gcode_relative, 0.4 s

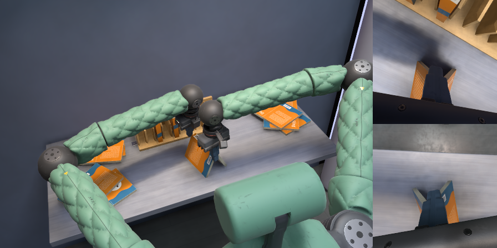R 571 -67 104, -4 -2 -100, -27 96 -1, 0. L 733 -22 105, 17 4 -98, 27 -96 0, 0. Base. Camera -277 253 1067, 73 -19 -66, -32 -95 -8

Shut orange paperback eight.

T1 G91 G1 X-6.9 Y-1.4 Z0.4
T2 G91 G1 X5.0 Y1.5 Z0.5 A0.1 B-0.2 C0.1 S0.4
